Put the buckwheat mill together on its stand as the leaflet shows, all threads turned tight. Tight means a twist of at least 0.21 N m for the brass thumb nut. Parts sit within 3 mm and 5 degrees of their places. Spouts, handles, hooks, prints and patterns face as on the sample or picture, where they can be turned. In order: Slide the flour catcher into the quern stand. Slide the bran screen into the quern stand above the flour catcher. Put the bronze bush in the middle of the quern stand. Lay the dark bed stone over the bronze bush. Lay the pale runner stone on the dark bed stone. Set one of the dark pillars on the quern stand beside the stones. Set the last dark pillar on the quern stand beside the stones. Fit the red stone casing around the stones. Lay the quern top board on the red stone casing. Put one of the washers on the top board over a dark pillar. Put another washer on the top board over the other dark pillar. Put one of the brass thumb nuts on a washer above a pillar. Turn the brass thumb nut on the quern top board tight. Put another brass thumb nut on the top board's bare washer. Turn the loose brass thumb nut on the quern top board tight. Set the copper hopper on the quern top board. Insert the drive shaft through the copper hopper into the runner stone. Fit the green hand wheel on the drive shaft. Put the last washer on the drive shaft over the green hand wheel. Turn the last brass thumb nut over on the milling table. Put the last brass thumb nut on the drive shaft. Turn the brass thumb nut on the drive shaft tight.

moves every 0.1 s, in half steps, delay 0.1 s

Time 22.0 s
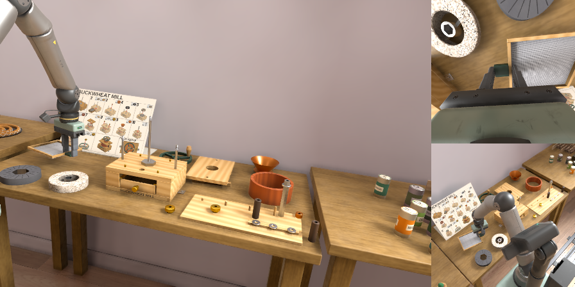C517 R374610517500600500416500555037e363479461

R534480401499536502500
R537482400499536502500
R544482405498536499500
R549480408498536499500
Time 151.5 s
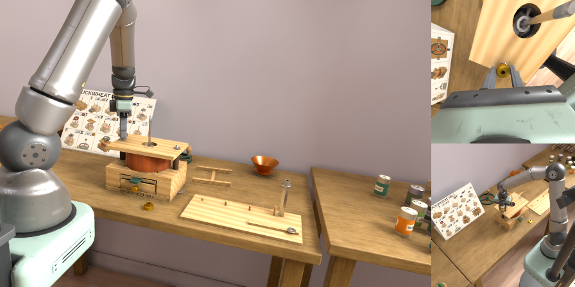C517 R425583508500600500512500401030e436474434

R500502500500608500500
R500502500500608500500
R500502500500608500500e482496503
R500502500500608500500
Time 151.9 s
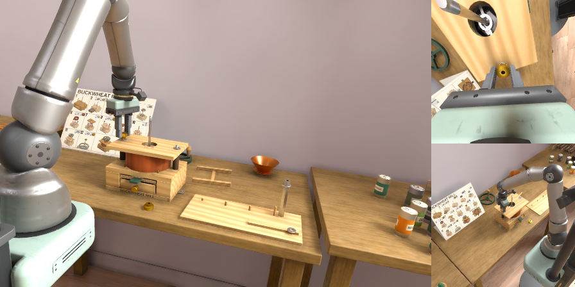C517 R425583508500600500435500424030e430473434

R500502500500608500500
R500502500500608500500
R502502501500608500500
R502502501500608500500
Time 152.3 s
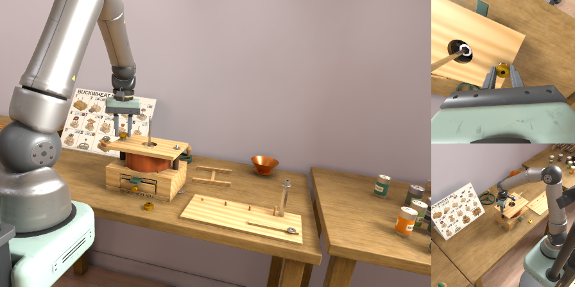C517 R425583508500600500400500497030e425472435

R502502501500608500500
R502502501500608500500
R502502501502608501500
R502502501500608500500
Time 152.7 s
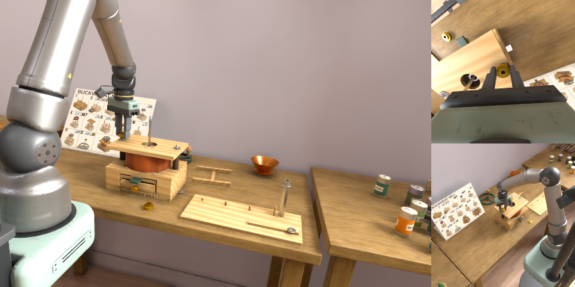C517 R425583508499600500430500571030e421471435

R502502501500608500500
R502502501500608500500
R502502501500608500500
R502502501500608500500e490500501
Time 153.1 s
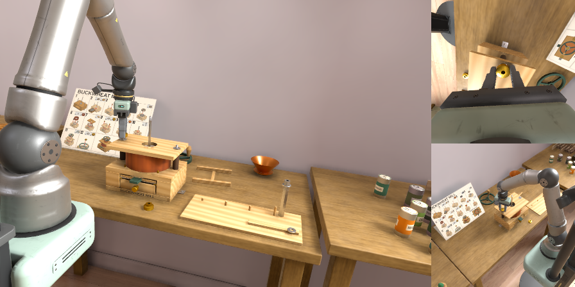C517 R425583508499600500505500600030e417471436

R503502499500608500500
R503502499500610500500
R503502499500608500500
R503502499498608499500
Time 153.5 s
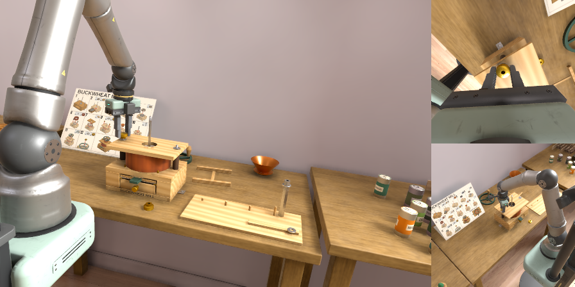C517 R425583508500600501577500563030e414471436

R503502499498608499500
R503502499500582500500
R503500499500540500500
hold
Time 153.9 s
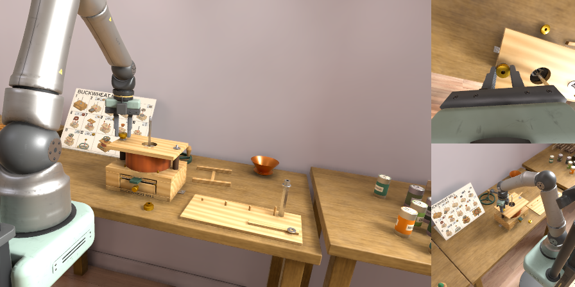C517 R425583508500600500600500510030e412471436

hold
R503500499500498500510
R503500499500498500508
hold
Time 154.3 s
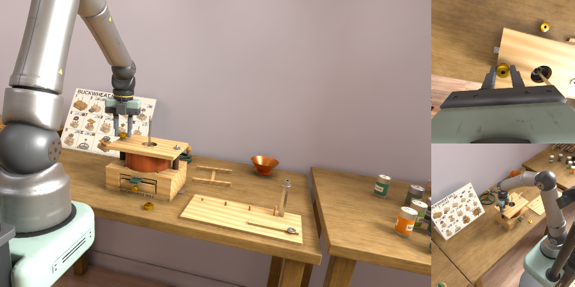C517 R426583508500600500600500509038e412471436

hold
R497502501500492500500
R500502500500454500500
R500500500500414500500
